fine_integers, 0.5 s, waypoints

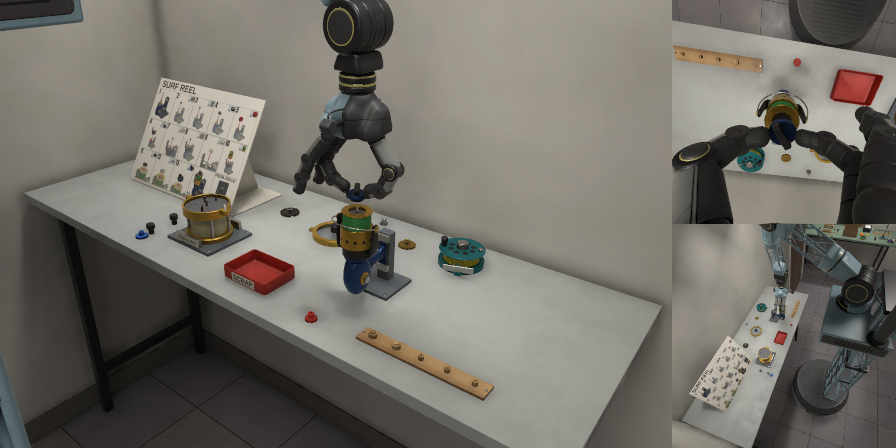R 530 -269 224, 0 0 -100, -8 100 0, 30, tips 0 -29 158, 30 100 173, 0 23 160, -30 100 174. Base. Camera -221 -830 619, 70 56 -44, 63 -78 0
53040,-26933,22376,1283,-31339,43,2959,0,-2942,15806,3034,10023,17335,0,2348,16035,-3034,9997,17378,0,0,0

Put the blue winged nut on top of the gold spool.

53006,-26993,20265,1409,-31284,-62,1506,0,-2575,15672,3034,10010,17344,0,1840,15829,-3034,10013,17368,-14,0,-3
